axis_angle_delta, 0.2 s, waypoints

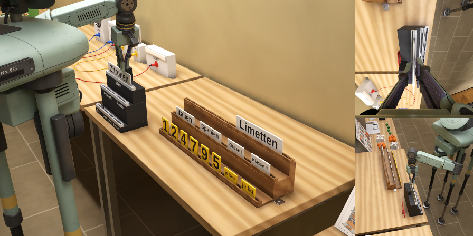R 644 123 1035, 9 23 -97, -92 40 1, 8. Base. Camera -468 -918 1523, 73 53 -43, 57 -82 -4

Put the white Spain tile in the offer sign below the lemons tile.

position: -0.2 -2.0 1.7; rotation: -0.71 0.69 -0.15 0.2; gripper: 0.9
base: 0.0 0.0 0.0
